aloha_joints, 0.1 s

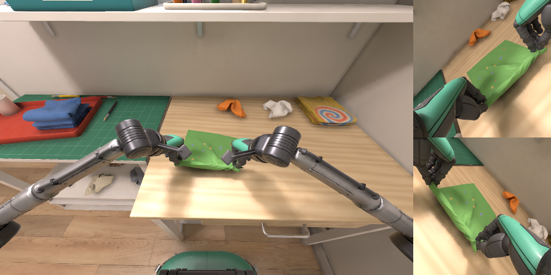R joints 40 46 -44 134 33 -88 47, 427 -104 49, -6 0 -100, 97 25 -5, 0, tips 15 41 124, 22 53 126, 2 49 126, -13 47 122, -28 49 109. L joints 46 48 -48 131 38 -84 45, 438 101 51, -7 0 -100, -95 31 7, 0, tips 15 -43 124, 22 -51 126, 2 -47 125, -12 -46 122, -27 -49 109. Torso joints 192. Base. Head 0 36. Camera 169 0 458, 68 0 -73, 0 -100 0
[0.796, 0.837, -0.830, 2.294, 0.668, -1.468, 0.790, 0.00, 0.015, -0.043, 0.124, 0.022, -0.051, 0.126, 0.002, -0.047, 0.125, -0.012, -0.046, 0.122, -0.027, -0.049, 0.109, 0.693, 0.809, -0.763, 2.347, 0.575, -1.529, 0.816, 0.00, 0.015, 0.041, 0.124, 0.022, 0.053, 0.126, 0.002, 0.049, 0.126, -0.013, 0.047, 0.122, -0.028, 0.049, 0.109, 0.192, 0.000, 0.000, 0.000, 0.001, 0.628]

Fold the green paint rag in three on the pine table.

[0.852, 0.811, -0.801, 2.220, 0.784, -1.494, 0.711, 0.00, 0.019, -0.073, 0.108, 0.019, -0.031, 0.117, 0.005, -0.038, 0.120, -0.012, -0.046, 0.122, -0.028, -0.049, 0.109, 0.736, 0.767, -0.753, 2.306, 0.620, -1.609, 0.831, 0.00, 0.019, 0.072, 0.108, 0.019, 0.030, 0.116, 0.005, 0.038, 0.120, -0.013, 0.047, 0.122, -0.028, 0.050, 0.109, 0.192, 0.000, 0.000, 0.000, 0.001, 0.627]
